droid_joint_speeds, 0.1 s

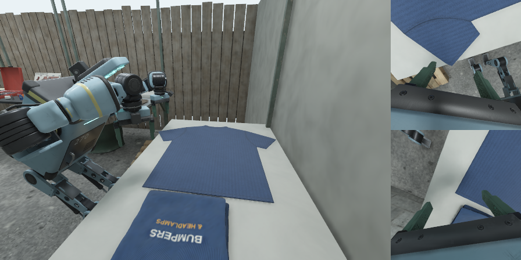R joints 149 39 -89 95 -70 105 -72, 522 -207 186, 0 -1 -100, 77 64 -1, 110. L joints 148 51 -89 113 110 -101 32, 458 236 148, 0 0 -100, -53 -85 0, 84. Torso joints 264. Base. Camera 845 -762 481, -15 91 -39, 99 17 0

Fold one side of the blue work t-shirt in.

[0.05, -0.03, -0.05, -0.38, -0.08, 0.06, 0.34, 0.00, -0.13, 0.04, 0.02, 0.02, -0.08, 0.04, -0.45, 0.26, 0.001, 0.000, 0.000, 0.00]
